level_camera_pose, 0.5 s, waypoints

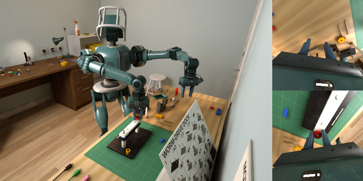R 23 524 770, 0 100 -1, -99 0 -15, 26. L 334 467 945, 0 100 1, -97 0 -24, 46. Base. Camera 637, 1 42 91, 100 -3 0
R506631442500600499401500485026 L584617486500600501403500476046 B500500500

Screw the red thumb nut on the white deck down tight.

R506631443500600500442500582020 L583617486
